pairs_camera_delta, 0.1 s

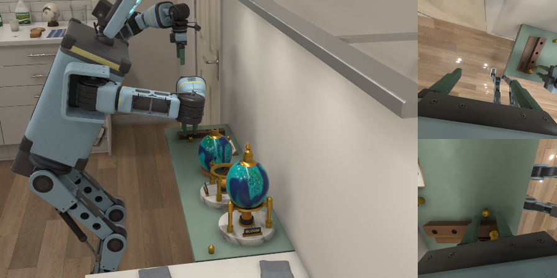R -80 -28 2146, 1 91 41, -91 18 -38, 34. L -127 -364 2325, 1 91 41, 17 40 -90, 110. Base. Camera 1694, -1 -91 -41

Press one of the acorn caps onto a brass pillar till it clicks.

R: position x=+4 y=+15 z=+7 rotation rx=-0.3 ry=+0.0 rz=+0.0 | L: position x=+0 y=+0 z=+0 | base forward=+0 left=+0 turn_left=+0.0
